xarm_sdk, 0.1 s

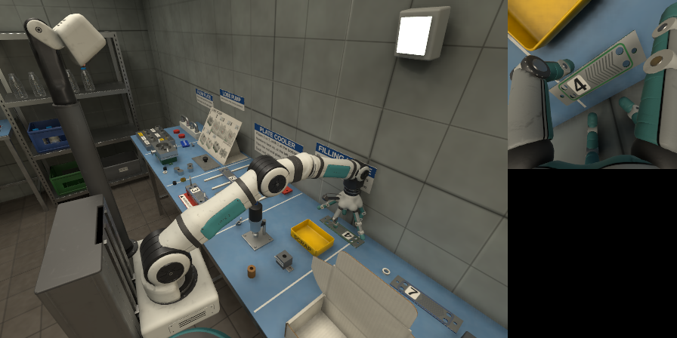R 775 17 64, 0 0 -100, 99 12 0, 90, tips 0 -53 147, 110 -36 132, 31 43 146, -31 43 147, -112 -36 130. Base. Camera 69 -504 786, 40 76 -51, 89 -46 0
arm.set_servo_cartesian([774.9, 16.5, 64.2, 179.9, -0.1, 97.1])
arm.set_gripper_position(482)
arm.move_thumb(0.0, -52.8, 146.6)
arm.move_index(110.2, -35.9, 131.6)
arm.move_middle(31.1, 42.9, 146.2)
arm.move_ring(-30.8, 42.7, 146.5)
arm.move_little(-111.9, -36.1, 130.1)
base.move(0.0, 0.0, 0.0)

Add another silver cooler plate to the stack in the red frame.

arm.set_servo_cartesian([772.7, 18.6, 41.0, 179.9, -0.1, 97.1])
arm.set_gripper_position(485)
arm.move_thumb(0.0, -53.0, 146.6)
arm.move_index(113.6, -36.9, 128.1)
arm.move_middle(31.2, 43.2, 146.3)
arm.move_ring(-31.0, 42.9, 146.5)
arm.move_little(-113.7, -36.6, 128.2)
base.move(0.0, 0.1, 0.0)
